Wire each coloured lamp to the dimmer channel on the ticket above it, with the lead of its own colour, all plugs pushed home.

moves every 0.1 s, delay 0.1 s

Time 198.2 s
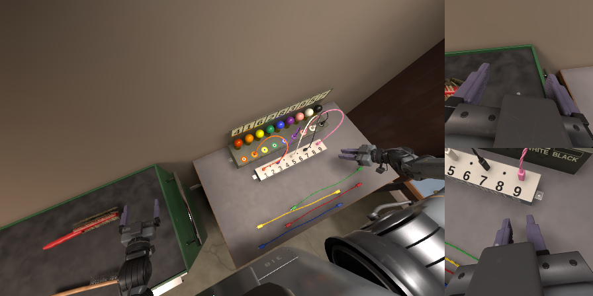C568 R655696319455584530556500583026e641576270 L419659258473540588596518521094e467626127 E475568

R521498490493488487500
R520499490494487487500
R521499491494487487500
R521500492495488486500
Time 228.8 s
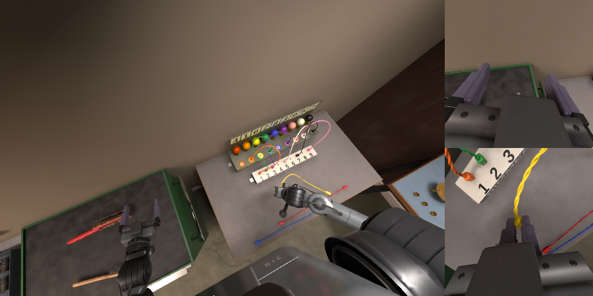C568 R571718275504597523599499484013e633618219 L420664256473540587596518522094e469630125 E475568

R502499535513486499500
R498500535513486500500
R495502535513487501500
R493503535512487501500
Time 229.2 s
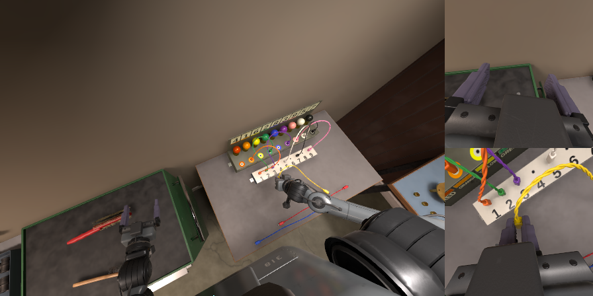C568 R572718291498591542600500506013e637615231 L420664256473540587596518522094e469630125 E475568

R490503534512486502500
R487504534512486503500
R485505534512486503500
R483505533512486504500
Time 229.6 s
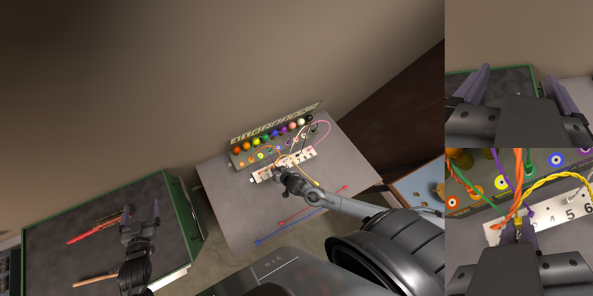C568 R567720306484581556596500527013e635618236 L420664256473540587596518522094e469630125 E475568

R483505532512487504500
R482506531511487505500e489513514
R484505527509489505500e490511515
R487504522507491504500
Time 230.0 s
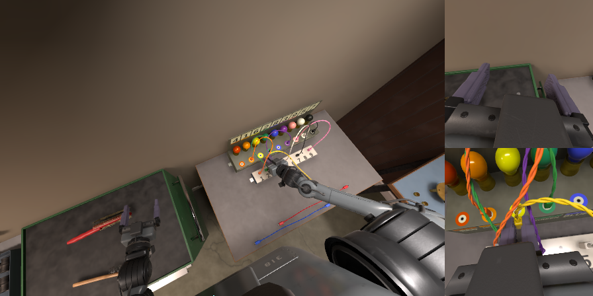C568 R559722321467569565589500546013e630624241 L420664256473540587596518522094e469630125 E475568

R491504515505493503500
R494503509503495502500
R497500505
hold
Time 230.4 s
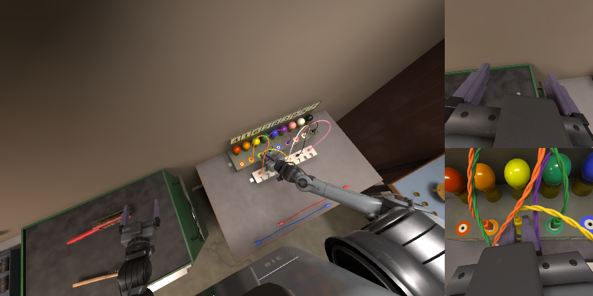C568 R555723327458563566584500554013e627628245 L420664256473540587596518522094e469630125 E475568

R500500500
hold
hold
hold
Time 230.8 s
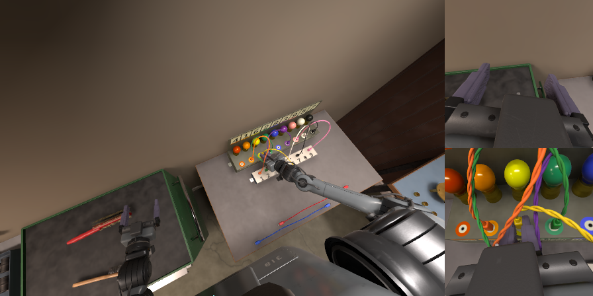C568 R555723327458563566584500554013e627628245 L420664256473540587596518522094e469630125 E475568

hold
hold
hold
hold
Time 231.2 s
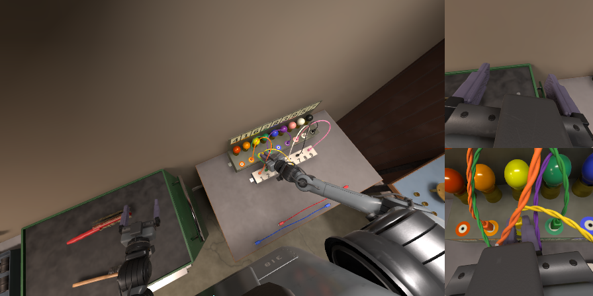C568 R555723327458563566584500554013e627628245 L420664256473540587596518522094e469630125 E475568

hold
hold
R499502501501500500500
R499504501502500500500
R499504500
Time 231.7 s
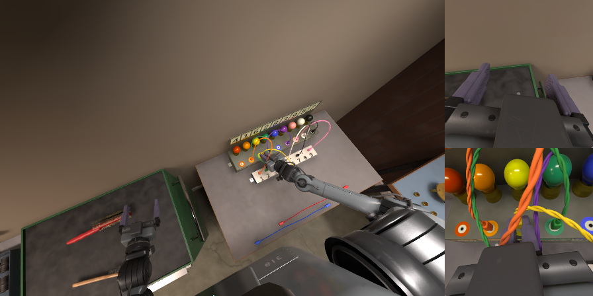C568 R555724327458562566584500554013e626628245 L420664256473540587596518522094e469630125 E475568

R500505500
R500506499
R500507498499500499500
R501510496498500499500
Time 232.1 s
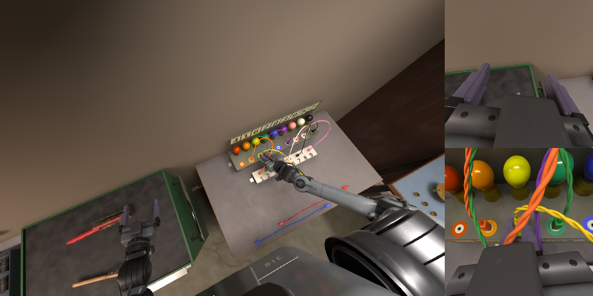C568 R555726327458561567584499554013e625630245 L420664256473540587596518522094e469630125 E475568

R501515494497500498500
R502516493496500497500
R502517492495500497500
R502514492
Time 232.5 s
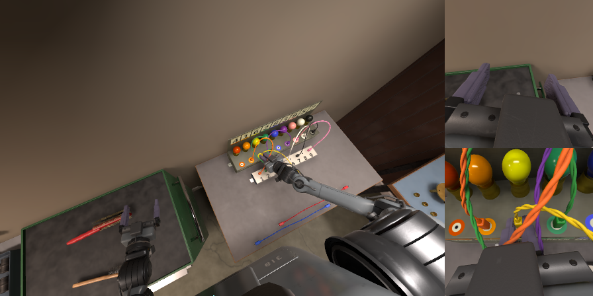C568 R555728327458562567584499554013e623631244 L420664256473540587596518522094e469630125 E475568

R502513493
R501508496498500499500
R500502499500500500500
R500501499
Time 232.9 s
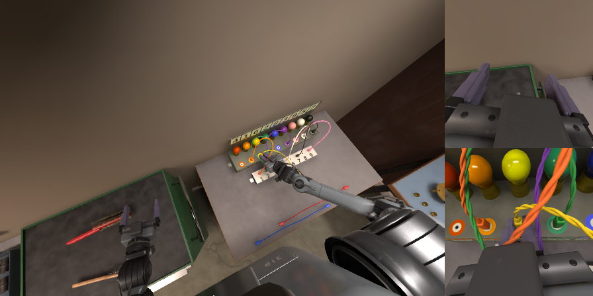C568 R555728327458561567584500554013e623631244 L420664256473540587596518522094e469630125 E475568

hold
hold
R500501499500500500513
hold
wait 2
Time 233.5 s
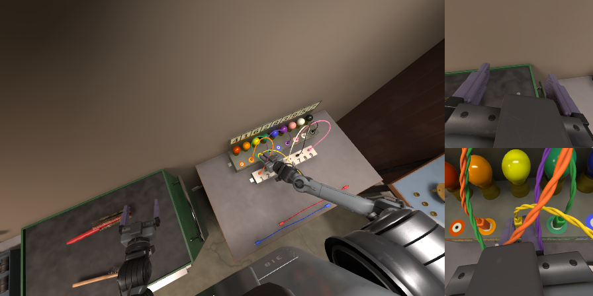C568 R555728327458561567584500554013e623631244 L420664256473540587596518522094e469630125 E475568

hold
hold
hold
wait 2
R505496491497499498500
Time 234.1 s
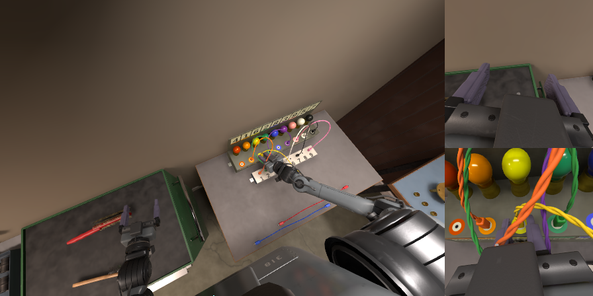C568 R555728327458562567584499554026e623631244 L420664256473540587596518522094e469630125 E475568

R512492481493498496500
R520489470490497494500
R524485463488497492500
R526483460486496490500
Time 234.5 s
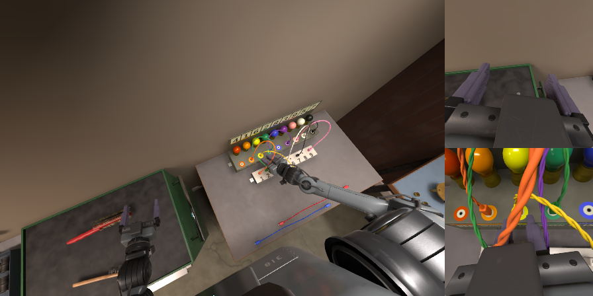C568 R560725319460570559583500556026e631623245 L420664256473540587596518522094e469630125 E475568

R528483461486496490500e525449522
R530484465486496490500
R532485468486496490500
R535486473486496490500
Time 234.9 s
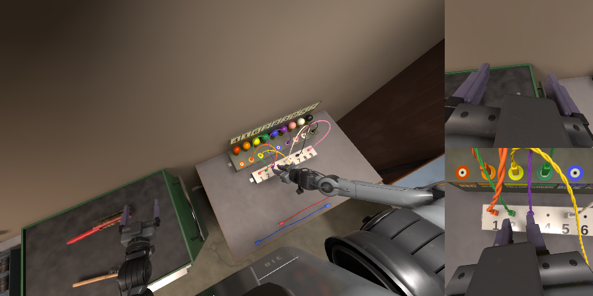C568 R573717301469586541579500561026e642601253 L420664256473540587596518522094e469630125 E475568

R537489477486496489500
R540492482487496488500
R541496485487496489500
R542500489487496489500
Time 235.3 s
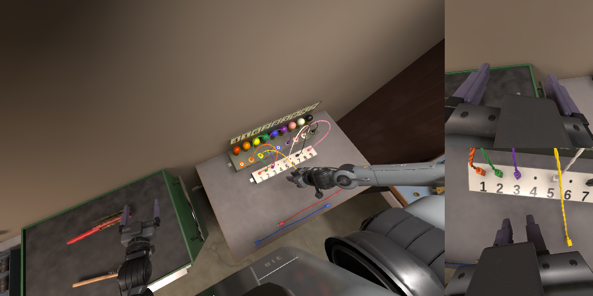C568 R589712291483596520576499566026e642580270 L420664256473540587596518522094e469630125 E475568

R541503493487497488500
R540507497487497488500
R540510499488496488500
R538513500488496487500
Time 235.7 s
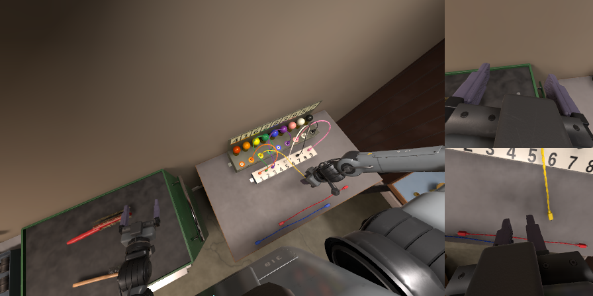C568 R610714287502600498571500570026e641579272 L420664256473540587596518522094e469630125 E475568

R535517501488497487500
R531521502488497487500
R528524503488496487500
R523528504488496487500
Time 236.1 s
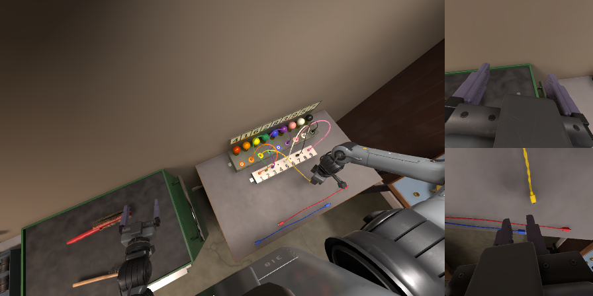C568 R624720287519597483568500573026e641596263 L420664256473540587596518522094e469630125 E475568

R519531504489496487500
R513532503489495487500
R509532503489495487500
R503528503492497489500
